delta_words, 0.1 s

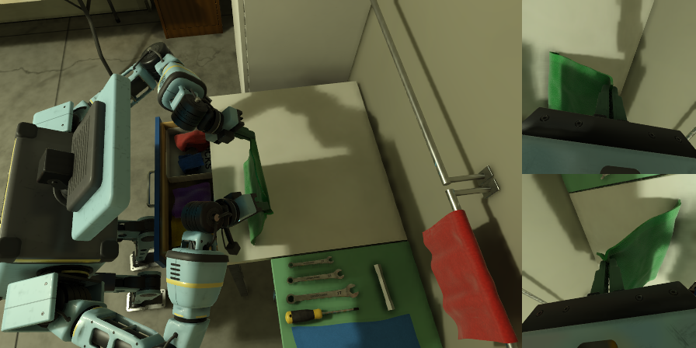R -4 871 335, 63 68 37, -70 71 -12, 4. L -42 866 556, 70 71 12, 70 -71 11, 3. Base. Camera 1212, -1 90 45, 100 1 0

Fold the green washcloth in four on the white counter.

R right 13 down 9 away 2 tipaway 0 open 1 L right 13 down 10 away 2 tipaway 0 close 2 B500500500
